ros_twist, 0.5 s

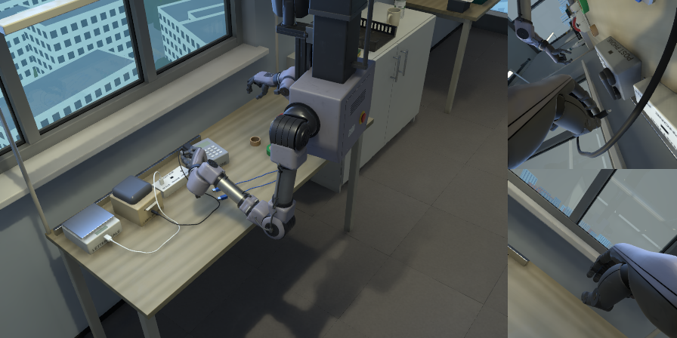R 499 -310 197, 50 0 -87, 87 0 50, 28, tips 15 25 124, 22 68 126, 5 68 125, -11 40 66, -27 38 60. L 542 142 136, 98 -19 -12, 18 98 -6, 4, tips 15 -35 125, 21 -55 126, 5 -54 125, -12 -43 56, -28 -39 51. Base. Camera -564 1360 1339, 43 -66 -62, -86 -52 -4

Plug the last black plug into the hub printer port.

right_twist: {linear: {x: 0.000, y: 0.000, z: 0.000}, angular: {x: 0.00, y: 0.00, z: 0.00}}
right_gripper: {position: 0.028}
right_thumb: {thumb_x: 0.000, thumb_y: 0.000, thumb_z: 0.000}
right_index: {index_x: 0.000, index_y: 0.000, index_z: 0.000}
right_middle: {middle_x: 0.000, middle_y: 0.000, middle_z: 0.000}
right_ring: {ring_x: 0.000, ring_y: 0.000, ring_z: 0.000}
right_little: {little_x: 0.000, little_y: 0.000, little_z: 0.000}
left_twist: {linear: {x: 0.054, y: -0.010, z: -0.090}, angular: {x: -0.03, y: -0.03, z: 0.00}}
left_gripper: {position: 0.000}
left_thumb: {thumb_x: 0.000, thumb_y: 0.000, thumb_z: 0.000}
left_index: {index_x: 0.000, index_y: 0.000, index_z: 0.000}
left_middle: {middle_x: 0.000, middle_y: 0.000, middle_z: 0.000}
left_ring: {ring_x: 0.000, ring_y: 0.000, ring_z: 0.000}
left_little: {little_x: 0.000, little_y: 0.000, little_z: 0.000}
cmd_vel: {linear: {x: 0.000, y: 0.000}, angular: {z: 0.000}}
